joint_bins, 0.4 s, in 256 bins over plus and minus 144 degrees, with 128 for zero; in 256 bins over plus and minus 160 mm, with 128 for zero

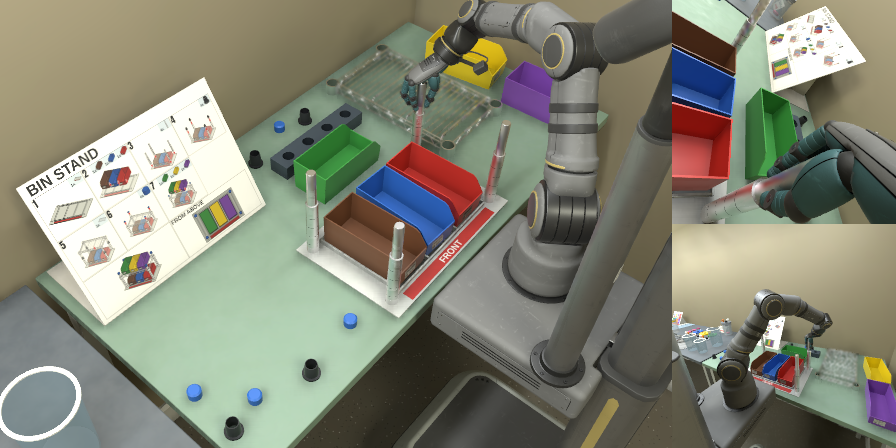R joints 53 28 24 92 29 62 -99, 471 -157 168, 0 0 -100, 61 79 -1, 11, tips 12 24 105, 18 48 107, 3 49 105. Torso joints 580. Base. Camera -201 884 1146, 44 -51 -74, -75 -66 1

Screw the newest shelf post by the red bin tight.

120 116 123 142 126 104 163 1 128 128 128 128 128 128 128 128 128 128 128 128 128
